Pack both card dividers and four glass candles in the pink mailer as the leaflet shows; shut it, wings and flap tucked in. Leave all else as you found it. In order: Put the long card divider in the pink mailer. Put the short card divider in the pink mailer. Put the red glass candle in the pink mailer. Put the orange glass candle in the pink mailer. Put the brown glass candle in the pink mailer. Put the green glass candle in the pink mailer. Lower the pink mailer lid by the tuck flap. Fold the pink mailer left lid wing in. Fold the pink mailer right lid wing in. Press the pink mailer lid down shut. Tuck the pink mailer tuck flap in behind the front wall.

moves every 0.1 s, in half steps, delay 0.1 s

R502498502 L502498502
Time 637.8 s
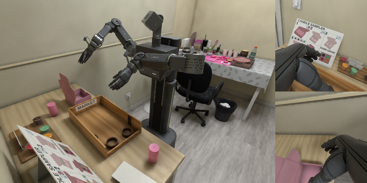C531 R393595523465565433440540569081t513490603i518589604m503590605r489590602l476588586e451540603 L468592430419559506505496600081t513510603i518411604m503411605r489410602l476412586e568559413

R502494502 L502494502
R502480502e498482498 L502482500e500482500
R504462501e498464498 L502464500e500464500
R504444499e500448498 L504444499e500448500
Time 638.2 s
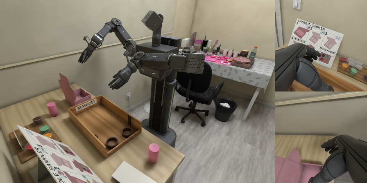C531 R393593523466566433440540569081t513490603i518589604m503590605r489590602l476588586e451540603 L468591430419559506505496600081t513510603i518411604m503411605r489410602l476412586e568558413

R504432501e502442500 L504432501e502442502
R502432502e502442498 L504432501e502442502
R502438502e500444498 L502438502e500444500
R502442500e498444498 L502442502e500446500
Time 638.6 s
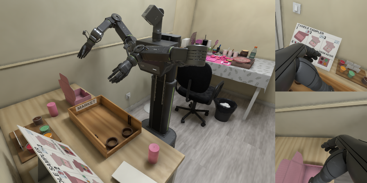C531 R393584523466566433440540570081t513490603i518589604m503590605r489590602l476588586e452531603 L468582430419559506505496600081t513510603i518411604m503411605r489410602l476412586e569549413

R502448500e496446499 L502448500e498448498
R502458500e493450497 L502460500e498452498
hold
hold
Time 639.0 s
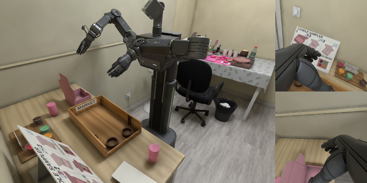C531 R393575523466566433440540569081t513490603i518589604m503590605r489590602l476588586e452522603 L468573430419559506505496600081t513510603i518411604m503411605r489410602l476412586e569541413

L502496502
hold
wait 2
L503498503
L499500506500504502500e497510497
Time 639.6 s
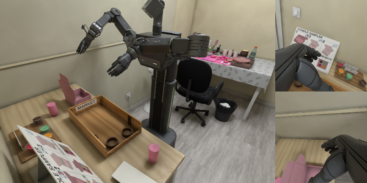C531 R393575523466566433440540569081t513490603i518589604m503590605r489590602l476588586e451520603 L468572430419559506505496600081t513510603i518411604m503411605r489410602l476412586e568539413

L495502513502508502500e494522493
L490504521505512503500e492534490
L485502526507514505500e487546489
L482502531508516508500e487556487
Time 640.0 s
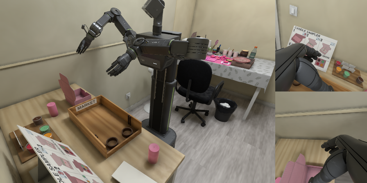C531 R393575523466566433440540569081t513490603i518589604m503590605r489590602l476588586e451520603 L467573432419558510509495600081t513510603i518411604m503411605r489410602l476412586e568541412

L481502533508520510500e490574484
L481500533509520512500e490586484
L484498528511520514500e493596487
L486494520512518518500e496606491
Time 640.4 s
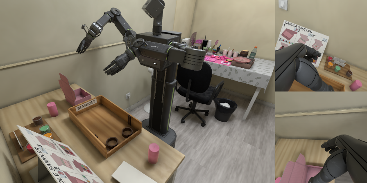C531 R393575523466566433440540569081t513490603i518589604m503590605r489590602l476588586e451520603 L463573438418553522520491598081t513510603i518411604m503411605r489410602l476412586e565551410

L492492508513516522500e505620497
L498492492514512524500e510626506
L506494474512506524500e523634511
L516500453512500524500e532636522
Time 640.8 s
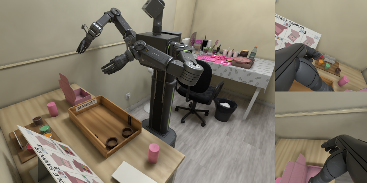C531 R393575523466565433440540569081t513490603i518589604m503590605r489590602l476588586e451520603 L461571440416543533530486595081t513510603i518411604m503411605r489410602l476412586e565569409

L530508432510492524500e540640534
L543520410507484521500e551640546
L561534390504476518500e562636558
L580552373501468512500e573628570
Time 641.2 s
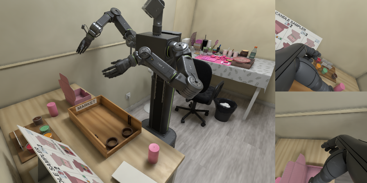C531 R393575523466566433440540569081t513490603i518589604m503590605r489590602l476588586e451520603 L464572431411532533529485594081t513510603i518411604m503411605r489410602l476412586e571590413

L600568363497462507500e584618580
L624584357494456499500e592606590
L644596359490452490500e598590597
L667606366488450482500e603572602
